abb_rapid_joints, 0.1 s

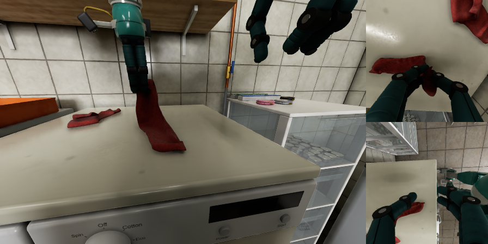R joints 122 78 -64 132 118 -95 -95, 346 -169 165, 0 0 -100, -100 1 0, 40, tips 0 -29 146, 12 28 146, -12 28 146. L joints 131 50 -89 98 -78 79 89, 520 39 111, 16 -2 -99, 96 25 15, 0, tips 0 9 145, 12 -4 147, -12 -4 146. Torso joints 398. Base. Head -10 18. Camera 190 -16 119, 94 -16 -31, -17 -99 0
T_ROB_R: MoveAbsJ [121.9,78.2,-64.3,132.2,117.6,-95.4,-95.2], vmax, fine, tool0;
T_ROB_R: g_MoveTo 40.0;
T_ROB_R: Set_thumb [0.0,-29.2,145.7];
T_ROB_R: Set_index [11.5,28.0,146.3];
T_ROB_R: Set_middle [-11.5,27.9,146.2];
T_ROB_L: MoveAbsJ [130.9,49.7,-89.4,97.6,-78.3,79.3,89.4], vmax, fine, tool0;
T_ROB_L: g_MoveTo 0.0;
T_ROB_L: Set_thumb [0.0,9.0,145.5];
T_ROB_L: Set_index [11.5,-3.6,147.2];
T_ROB_L: Set_middle [-11.5,-4.2,146.1];
Set_torso [398.2];
Set_base [0.0,0.0,0.0];
Set_head [-9.9,17.9];

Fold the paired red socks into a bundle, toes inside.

T_ROB_R: g_MoveTo 39.7;
T_ROB_R: Set_thumb [0.0,-28.9,145.6];
T_ROB_R: Set_index [11.5,27.9,146.4];
T_ROB_R: Set_middle [-11.5,27.8,146.2];
T_ROB_L: MoveAbsJ [127.9,48.5,-89.9,94.6,-80.0,77.9,81.9], vmax, fine, tool0;
T_ROB_L: g_MoveTo 0.2;
T_ROB_L: Set_thumb [0.0,-19.4,128.6];
T_ROB_L: Set_index [11.5,20.5,133.8];
T_ROB_L: Set_middle [-11.5,16.1,134.8];
